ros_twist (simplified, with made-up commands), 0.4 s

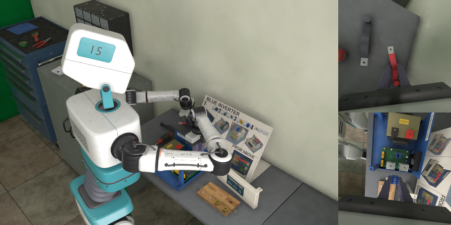R 423 -136 138, 0 0 -100, 99 17 0, 24. L 643 238 21, 26 18 -95, 79 52 31, 20. Base. Camera -339 -1123 1285, 43 69 -58, 84 -55 -4

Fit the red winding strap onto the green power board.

right_twist: {linear: {x: -0.021, y: 0.178, z: -0.017}, angular: {x: 0.01, y: -0.01, z: 0.02}}
right_gripper: {position: 0.000}
left_twist: {linear: {x: 0.000, y: 0.000, z: 0.000}, angular: {x: 0.00, y: 0.00, z: 0.00}}
left_gripper: {position: 0.000}
cmd_vel: {linear: {x: 0.000, y: 0.000}, angular: {z: 0.000}}
